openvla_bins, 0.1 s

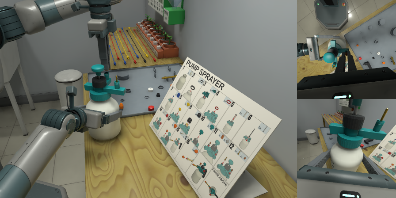R -165 43 905, 28 -9 96, 95 16 -27, 117. L -150 -117 876, 1 86 51, 14 -51 85, 9. Base. Camera 593, 0 -86 -51

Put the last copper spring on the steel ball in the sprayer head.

128 128 128 128 128 128 214 128 129 128 128 128 128 15 128 128 128
